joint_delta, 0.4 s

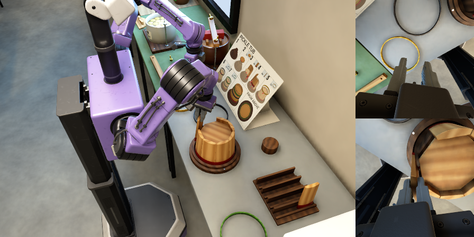R joints 151 11 43 122 -15 -56 25, 353 -42 200, -7 5 -100, 74 -67 -9, 12. L joints 148 47 45 125 -32 -87 42, 392 178 251, 0 0 -100, -67 -74 0, 30. Torso joints 804. Base. Camera 101 -835 1084, 13 67 -73, 97 -24 -5

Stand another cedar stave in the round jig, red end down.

R448458469505437594489488 L500500500501499501500500 B500500500
